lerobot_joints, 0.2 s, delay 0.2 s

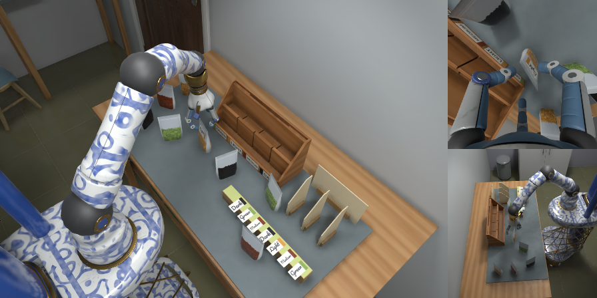R joints -11 42 17 89 -23 53 -65, 549 168 169, 4 -12 -99, -21 97 -12, 70, tips 0 -21 146, 32 19 146, -61 35 146. Torso joints 565. Base. Camera 47 -488 1078, 41 46 -79, 74 -67 0
{"j1.pos": -10.8, "j2.pos": 41.7, "j3.pos": 16.8, "j4.pos": 89.3, "j5.pos": -22.8, "j6.pos": 53.3, "j7.pos": -64.6, "grip.pos": 49, "thumb_x.pos": 0.0, "thumb_y.pos": -20.6, "thumb_z.pos": 146.4, "index_x.pos": 32.3, "index_y.pos": 18.6, "index_z.pos": 146.4, "middle_x.pos": -61.2, "middle_y.pos": 35.4, "middle_z.pos": 146.3, "t1.pos": 565.3, "forward.pos": 0.0, "left.pos": 0.0, "turn_left.pos": 0.0}

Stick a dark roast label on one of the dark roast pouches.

{"j1.pos": -20.5, "j2.pos": 29.7, "j3.pos": 1.6, "j4.pos": 110.5, "j5.pos": -36.2, "j6.pos": 48.0, "j7.pos": -35.4, "grip.pos": 49, "thumb_x.pos": 0.0, "thumb_y.pos": -20.8, "thumb_z.pos": 146.9, "index_x.pos": 32.6, "index_y.pos": 18.7, "index_z.pos": 146.5, "middle_x.pos": -61.5, "middle_y.pos": 35.6, "middle_z.pos": 146.3, "t1.pos": 565.3, "forward.pos": 0.0, "left.pos": 0.2, "turn_left.pos": 0.0}
